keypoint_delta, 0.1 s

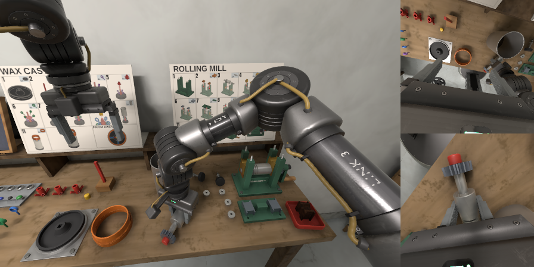R -64 482 277, 0 100 0, -91 0 41, 41. L -268 205 322, 0 100 0, 100 0 10, 110. Base. Camera 498, 0 52 85, 100 0 0

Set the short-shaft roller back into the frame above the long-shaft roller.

R503469501492500506508500494 L500500500 B500500500
